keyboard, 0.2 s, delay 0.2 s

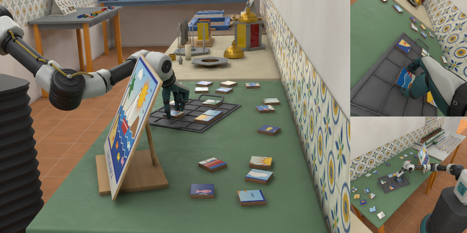R -26 518 1656, 1 100 0, 50 0 87, 52, tips 15 13 124, 24 80 125, 6 80 125, -10 42 56, -22 41 51. Base. Camera 1341, -1 31 95, 100 4 0

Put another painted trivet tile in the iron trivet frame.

> z12 thumb 0 -4 0 index 0 5 0 middle 0 5 0 ring 0 -1 1
